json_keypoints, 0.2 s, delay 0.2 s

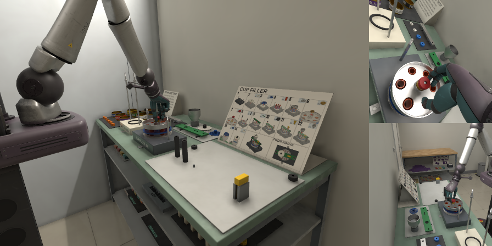R 515 64 136, 0 0 -100, 89 46 0, 37, tips 15 22 124, 25 78 126, 6 71 125, -10 40 66, -21 39 59. Base. Camera -37 -737 382, 64 71 -28, 73 -68 -5
{"arm": {"points": [515.8, 64.0, 255.9, 490.0, 50.9, 136.0, 540.7, 77.1, 135.9], "thumb": [15.3, 22.4, 124.2], "index": [24.9, 77.9, 126.1], "middle": [6.4, 71.0, 125.3], "ring": [-9.7, 40.4, 66.3], "little": [-21.0, 38.8, 59.5]}, "base": [0.0, 0.0, 0.000]}

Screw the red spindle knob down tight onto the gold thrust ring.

{"arm": {"points": [529.0, 80.4, 255.7, 504.6, 68.0, 135.9, 552.2, 92.5, 135.6], "thumb": [15.2, 22.4, 124.3], "index": [23.5, 70.8, 125.2], "middle": [6.2, 70.8, 125.1], "little": [-20.7, 38.8, 59.6]}, "base": [-0.1, -0.2, -0.001]}
